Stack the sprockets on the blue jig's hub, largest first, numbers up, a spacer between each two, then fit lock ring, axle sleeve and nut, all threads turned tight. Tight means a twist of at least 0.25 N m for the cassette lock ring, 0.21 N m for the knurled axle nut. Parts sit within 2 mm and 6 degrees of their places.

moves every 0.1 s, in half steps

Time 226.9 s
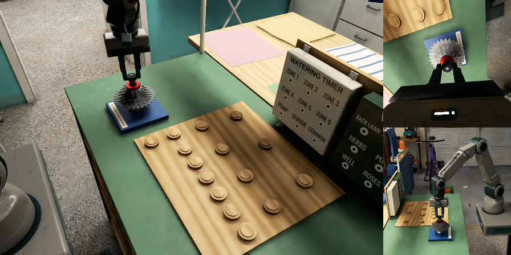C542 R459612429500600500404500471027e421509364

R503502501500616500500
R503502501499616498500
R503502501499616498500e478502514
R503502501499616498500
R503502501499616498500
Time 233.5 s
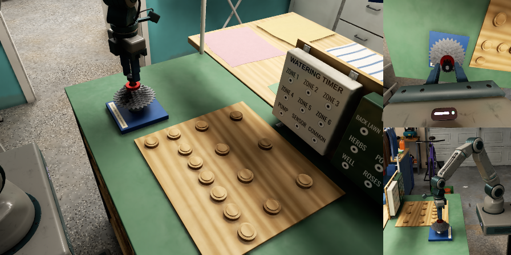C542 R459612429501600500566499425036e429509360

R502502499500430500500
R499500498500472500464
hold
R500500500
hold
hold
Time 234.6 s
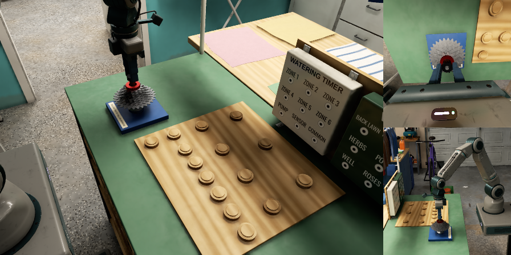C542 R459612429501600500543500410027e429509360

R500500500500616500500
R500500500500616500500
R500500500500616500500
R502500499499618498500e477500512
R502500499499618498500
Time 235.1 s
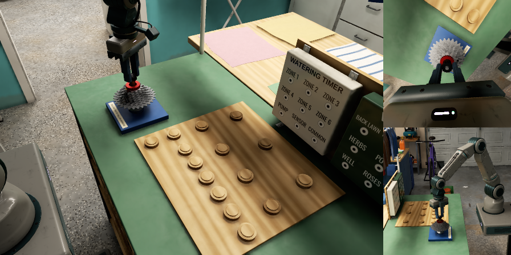C542 R459612429500600500445500416027e424509362

R502500499499616498500
R502500499500616500500
R502500499500616500500
R502500499499616498500
R502502499499616498500
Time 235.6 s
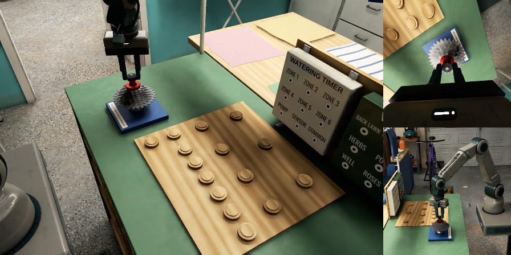C542 R459612429500600500400500502027e420509365

R503502501499618498500
R503502501499618498500
R503502501499616498500e476502515
R503502501499616498500
R503502501499616498500
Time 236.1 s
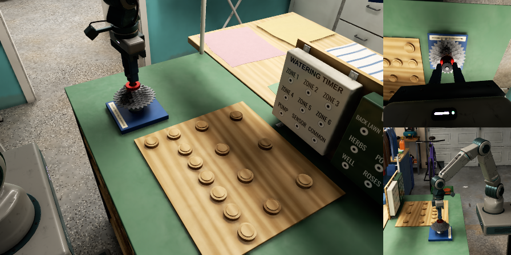C542 R459612429500600500450500587027e415509368

R502502499499616498500
R502502499498616496500
R504502498498616496500
R504502498499616498500
R504500498500618500500
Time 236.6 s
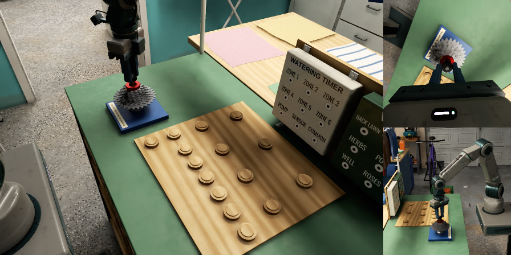C542 R459612429500600500547500588026e410510371

R504500498499618498500e472508521
R504500498499616498500
R504500498499616498500
R504500498499616498500
R504500498499616498500
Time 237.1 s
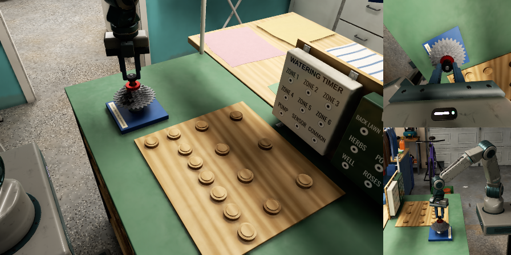C542 R459613429500600500600500506026e404512375

R504500498501616497500
R504500498501618497500
R504500498499610498500e457524531
R504500498499572498500
hold
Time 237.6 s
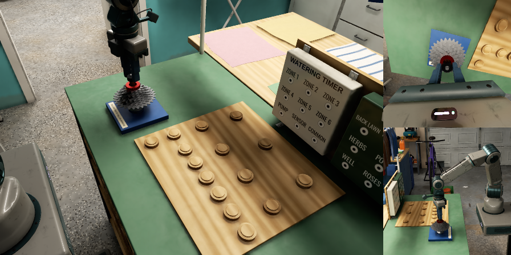C542 R459613429500600501573501432026e396516381

hold
R504500498499500498500
hold
hold
R500500500500500500500
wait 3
R502500499500498500510
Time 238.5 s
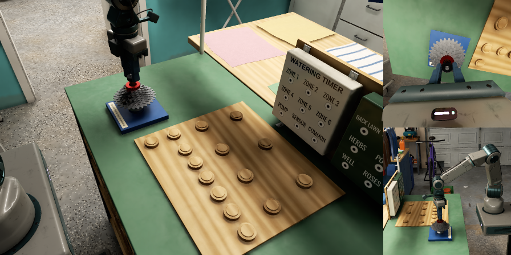C542 R459613429500600501571501430026e395517381

hold
hold
hold
R500500500499482498500
R501498497497438499500
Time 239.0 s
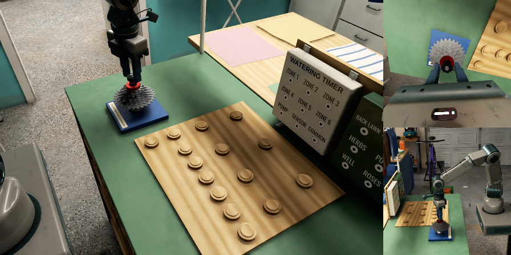C542 R459613429501600500577500437036e396516381

R501498497498398501500
R502498499501378502500
R500500500501376502500
R500500500500376500500
R500500500500376500500
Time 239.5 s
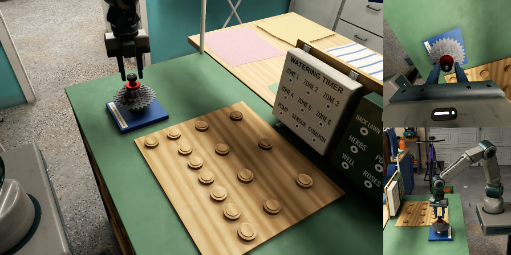C542 R459612429501600500593499536036e404512375

R500498500498376501500
R500498500499376503500
R500500500501376502500e521494487
R500500500501376502500
R499500498500376500500
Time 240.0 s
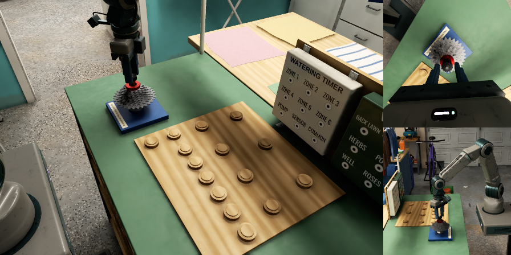C542 R459612429500600500512500599036e410510371

R500500500498376501500
R500500500498376501500
R500500500499376503500
R500500500501376502500
R500500500501376502500
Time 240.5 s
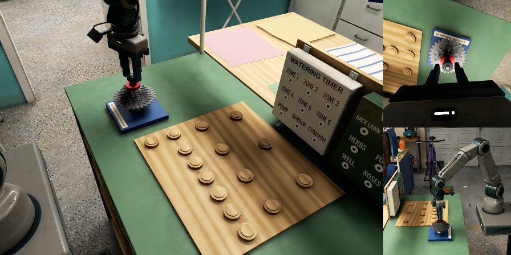C542 R459612429500600500424500565036e416509367

R500498500500376500500
R500498500500376500500
R500500500500376500500e512500493
R500502500501376502500
R500500500500376500500
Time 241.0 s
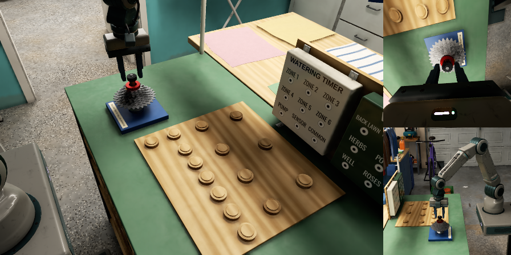C542 R459612429500600500412500453036e420509365

R501498497500378500500
R499500498500376500500
R498500501498376501500
R500500500500376500500
R500500500501376502500
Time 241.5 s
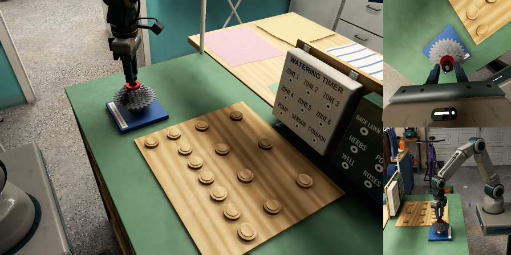C542 R459612429501600500500500400036e425509362

R500500500501376502500e515500494
R501500502500376500500
R500502500500376500500
R499502498500394500500
R502500499501438502500
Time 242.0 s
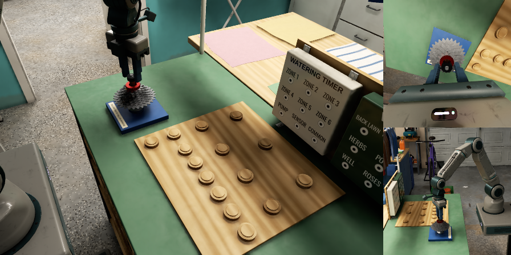C542 R459613429501600500584499446036e430509360

R500500500500478500464
R500500500500498500500
hold
hold
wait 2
R499500498500546500500
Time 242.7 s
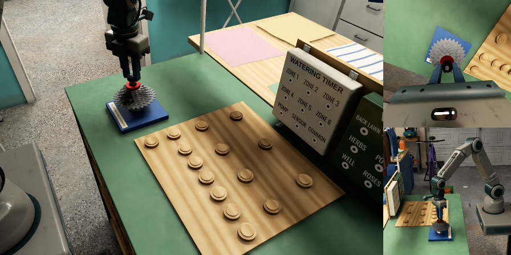C542 R459613429501600500586499449027e430509360

R499500498500592500500
R499500498500614500500
R500500500500616500500
R500500500500616500500
R500500500500616500500
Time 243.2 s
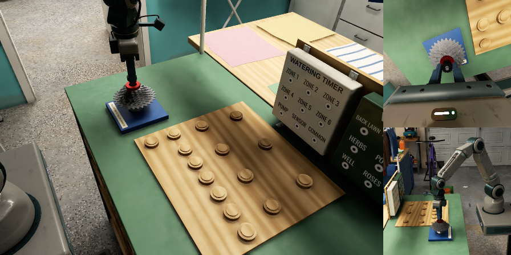C542 R459613429500600500513500401027e427509361

R500500500499616498500
R500502500499618498500e477500512
R500502500500616500500
R500502500500616500500
R500502500500616500500
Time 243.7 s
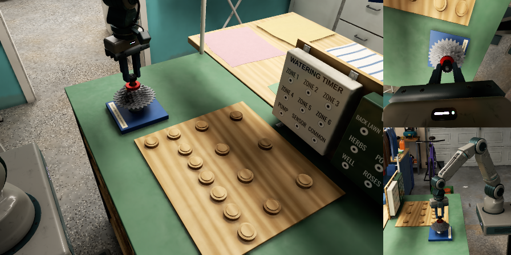C542 R459613429500600500422500437027e422509364

R500502500500616500500
R501502502499616498500
R503502501499616498500
R503502501499616498500
R503502501501616497500e478502514
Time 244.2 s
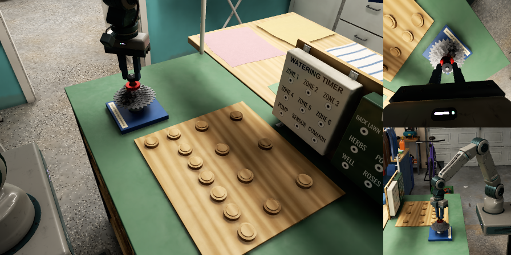C542 R459613429500600500405500533027e418509366

R503502501501616497500
R503502501501616497500
R503502501499616498500
R504502500499618498500
R504502500499616498500
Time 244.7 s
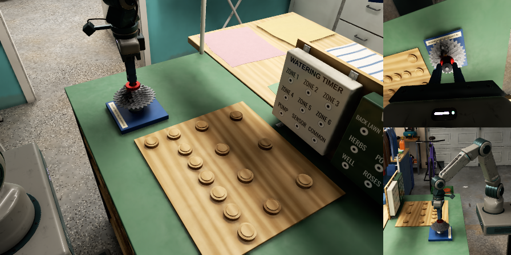C542 R459613429500600500468500595026e413510369

R504502500499616498500
R504502498499616498500e472508516
R504502498499616498500
R504502498499616498500
R504500498499616498500
